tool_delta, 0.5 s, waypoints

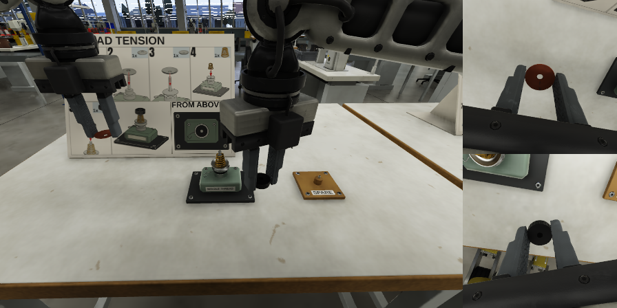R 45 192 224, 0 100 0, 92 0 40, 27. L -235 157 319, 0 100 0, 100 0 2, 34. Base. Head 11 33. Camera 279, 0 55 83, 100 0 0

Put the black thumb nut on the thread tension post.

R582472474500500500490 L500500500500500500495 B500500500
